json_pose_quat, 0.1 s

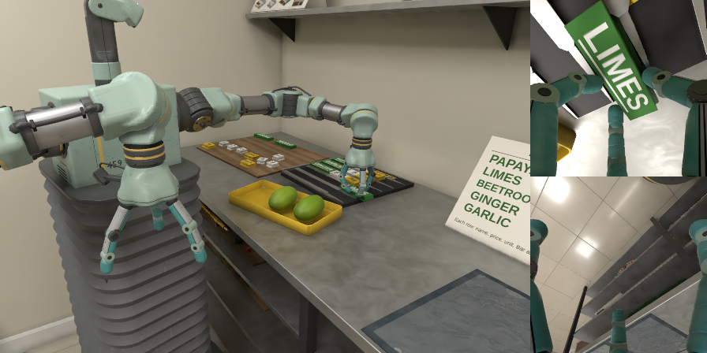R 440 -110 188, 0 0 -100, 0 100 0, 142, tips 0 -82 147, 71 41 147, -71 41 147. L 328 635 39, -2 2 -100, 18 98 1, 43, tips 0 36 147, 21 -15 145, -21 -16 145. Base. Camera 972 -341 523, -70 62 -36, 67 74 0
{"right": {"position": [0.440, -0.110, 0.188], "rotation": [0.001, -0.001, -1.000, 0.000], "gripper": 0.142, "thumb": [0.000, -0.082, 0.147], "index": [0.071, 0.041, 0.147], "middle": [-0.071, 0.041, 0.147]}, "left": {"position": [0.328, 0.635, 0.039], "rotation": [0.010, -0.092, -0.996, -0.008], "gripper": 0.043, "thumb": [0.000, 0.036, 0.147], "index": [0.021, -0.015, 0.145], "middle": [-0.021, -0.016, 0.145]}, "base": [0.000, 0.000, 0.000]}

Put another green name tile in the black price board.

{"left": {"position": [0.344, 0.630, 0.048], "rotation": [0.078, -0.094, -0.991, -0.058], "gripper": 0.062, "thumb": [0.000, 0.043, 0.147], "index": [0.033, -0.020, 0.146], "middle": [-0.033, -0.021, 0.146]}}
